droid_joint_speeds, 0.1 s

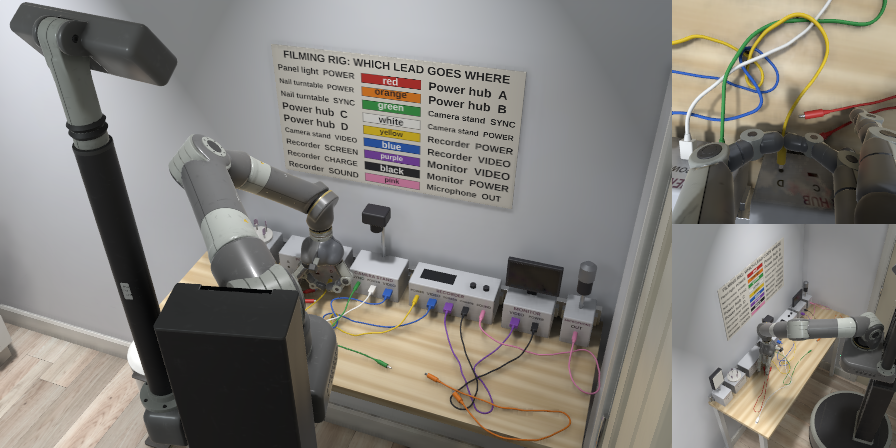R joints -38 74 -48 95 -95 -59 71, 606 18 37, -6 -1 -100, 13 99 -2, 0, tips 0 -13 157, 30 95 176, 0 8 159, -30 95 177. Torso joints 856. Base. Camera -809 -318 1312, 79 17 -59, 16 -99 -6

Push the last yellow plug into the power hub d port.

[0.03, 0.04, 0.01, -0.07, -0.01, -0.01, 0.03, 1.00, 0.000, 0.000, 0.000, 0.000, 0.000, 0.000, 0.000, 0.000, 0.000, 0.000, 0.000, 0.000, 0.000, 0.000, 0.000, 0.00]
